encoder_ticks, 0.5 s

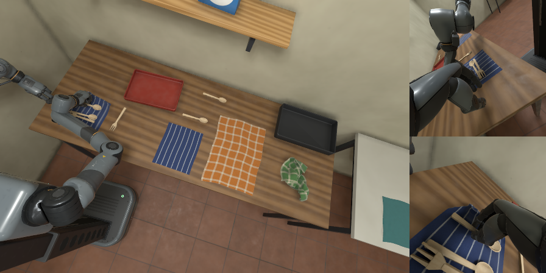R joints 51 13 -69 82 15 -78 79, 586 98 31, 0 0 -100, 100 -1 0, 7, tips 17 35 124, 25 58 124, 6 57 124, -13 42 58. L joints 37 68 -38 94 111 -76 -72, 530 275 87, 0 -1 -100, 9 100 -1, 26, tips 17 -26 123, 25 -68 124, 6 -68 124, -13 -40 66. Torso joints 706. Base. Camera 168 -585 1146, 35 -2 -94, 24 -96 11
2623,2194,1267,2977,2218,1164,2948,7,17,35,124,25,58,124,6,57,124,-13,42,58,2464,2821,1615,3121,3307,1184,1225,26,17,-26,123,25,-68,124,6,-68,124,-13,-40,66,706,0,0,2048

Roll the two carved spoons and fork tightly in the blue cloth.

2613,2209,1265,3040,2212,1121,2961,0,17,41,122,24,56,123,6,55,123,-13,42,58,2464,2820,1615,3120,3306,1184,1225,26,17,-26,123,26,-68,124,6,-69,125,-13,-40,67,707,0,0,2048
